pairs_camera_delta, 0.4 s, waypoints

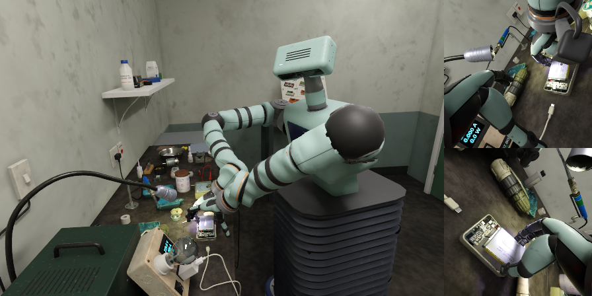R -54 244 909, 3 88 48, -100 4 -1, 43, tips 12 12 104, 17 67 105, 3 68 105. L -39 229 765, -10 91 39, 88 27 -40, 81, tips 13 23 96, 18 -101 97, 4 -102 98. Base. Camera 1303, -5 -95 -32

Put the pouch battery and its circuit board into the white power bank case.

R: position x=+0 y=+8 z=-1 rotation rx=-0.1 ry=-0.1 rz=+0.0 grip=-15 thumb thumb_x=+1 thumb_y=+19 thumb_z=-3 index index_x=+0 index_y=-13 index_z=-2 middle middle_x=+0 middle_y=-5 middle_z=-1 | L: position x=+0 y=+0 z=+0 rotation rx=-0.1 ry=+0.0 rz=+0.0 thumb thumb_x=+0 thumb_y=+0 thumb_z=+0 index index_x=+0 index_y=+0 index_z=+0
